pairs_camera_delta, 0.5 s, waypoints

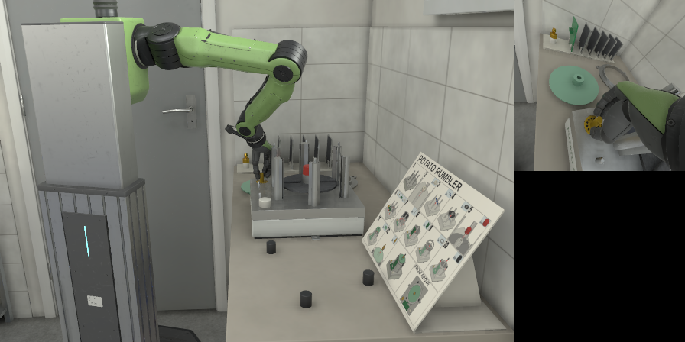R 17 12 1591, -6 95 29, 63 -19 75, 24, tips 15 27 124, 24 66 125, 6 67 125, -10 40 66. Base. Camera 1360, -2 -95 -30

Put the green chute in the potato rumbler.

position x=-1 y=-48 z=-14 rotation rx=-0.1 ry=+0.0 rz=+0.1 grip=+1 thumb thumb_x=+0 thumb_y=+0 thumb_z=+0 index index_x=+0 index_y=+0 index_z=+0 middle middle_x=+0 middle_y=+0 middle_z=+0 ring ring_x=+0 ring_y=+0 ring_z=+0
